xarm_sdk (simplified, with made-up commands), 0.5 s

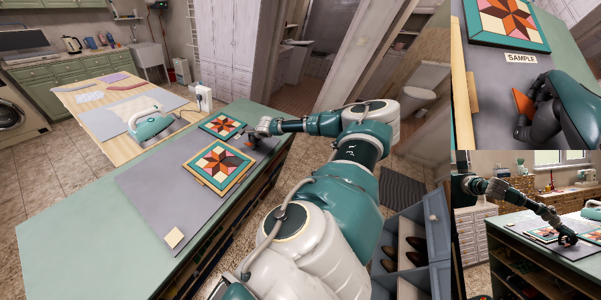R 407 -622 11, -1 0 -100, 75 -66 -1, 17, tips 17 23 106, 17 68 107, 6 44 71, -10 40 63, -21 39 57. Base. Head -48 44. Camera 106 -68 574, 48 -53 -70, -75 -66 0
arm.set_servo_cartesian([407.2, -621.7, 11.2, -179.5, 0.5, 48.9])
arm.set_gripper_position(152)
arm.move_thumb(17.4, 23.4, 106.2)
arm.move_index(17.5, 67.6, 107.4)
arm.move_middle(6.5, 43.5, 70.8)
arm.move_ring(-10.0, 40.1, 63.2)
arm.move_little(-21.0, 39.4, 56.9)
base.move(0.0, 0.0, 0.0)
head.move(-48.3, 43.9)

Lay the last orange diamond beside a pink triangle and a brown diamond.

arm.set_servo_cartesian([409.7, -602.1, 34.2, -179.4, 0.5, 52.8])
arm.set_gripper_position(16)
arm.move_thumb(16.7, 28.5, 104.2)
arm.move_index(18.3, 60.0, 105.3)
arm.move_middle(6.5, 43.6, 65.4)
arm.move_ring(-9.9, 40.5, 58.0)
arm.move_little(-20.8, 39.4, 54.0)
base.move(0.0, -0.2, 0.0)
